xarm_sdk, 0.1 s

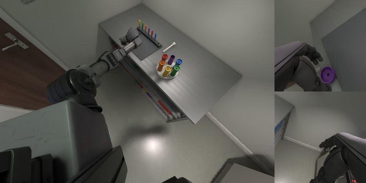R 486 -386 1225, 0 0 -100, 100 0 0, 96, tips 15 -12 123, 26 105 124, 5 106 125, -16 106 122, -40 102 103. L 364 787 915, -1 0 -100, 38 -92 0, 62, tips 15 -8 125, 24 -85 125, 5 -85 125, -11 -40 66, -27 -37 60. Base. Head 69 69. Camera 180 52 1613, 13 34 -93, 93 -36 0
right.set_servo_cartesian([485.9, -385.9, 1225.3, 180.0, 0.0, 90.0])
right.set_gripper_position(850)
right.move_thumb(15.0, -12.1, 123.1)
right.move_index(25.9, 105.4, 124.4)
right.move_middle(5.0, 106.3, 125.3)
right.move_ring(-16.1, 106.2, 121.7)
right.move_little(-39.7, 102.0, 103.2)
left.set_servo_cartesian([363.7, 786.6, 915.5, -179.8, 0.7, 22.5])
left.set_gripper_position(549)
left.move_thumb(14.9, -8.1, 124.7)
left.move_index(24.0, -85.2, 125.4)
left.move_middle(5.0, -85.0, 125.2)
left.move_ring(-11.3, -40.2, 65.7)
left.move_little(-27.0, -37.4, 59.5)
base.move(0.0, 0.0, 0.0)
head.move(68.7, 68.7)

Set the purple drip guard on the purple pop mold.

right.set_servo_cartesian([485.8, -386.0, 1225.3, 180.0, 0.0, 90.0])
left.set_servo_cartesian([359.9, 790.5, 908.5, -179.1, 0.0, 23.5])
left.set_gripper_position(552)
left.move_thumb(14.8, -7.9, 124.6)
left.move_index(23.7, -85.6, 125.4)
left.move_middle(5.0, -84.8, 125.2)
left.move_ring(-11.4, -40.2, 65.8)
left.move_little(-27.0, -37.4, 59.6)
